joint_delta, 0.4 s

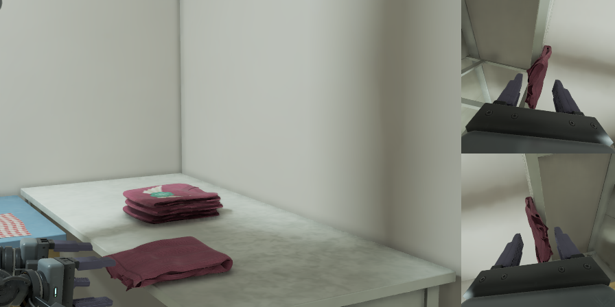R joints -14 0 -62 42 70 32 -47, 258 -53 11, 98 15 -10, -11 0 -99, 63. L joints -10 2 -77 37 80 19 -37, 257 71 11, 98 -15 -11, 11 0 99, 61. Torso joints 582. Base. Camera -147 -1274 437, 47 87 -15, 88 -48 0

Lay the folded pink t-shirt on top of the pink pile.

R527473542404477599536513 L507437633367461688543516
